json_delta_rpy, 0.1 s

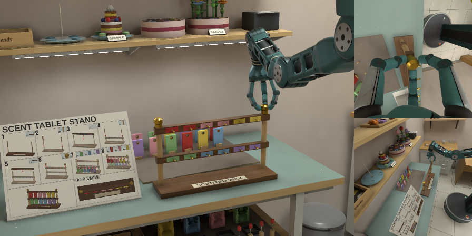R 641 -87 258, -27 2 -96, -80 55 24, 30, tips 0 -24 152, 19 11 152, -20 11 152. Base. Camera -701 700 667, 91 -31 -28, -33 -94 -3

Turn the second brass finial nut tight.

{"arm": {"rotation": {"roll": 0.0, "pitch": 0.1, "yaw": 2.2}, "grip": 0.19}}
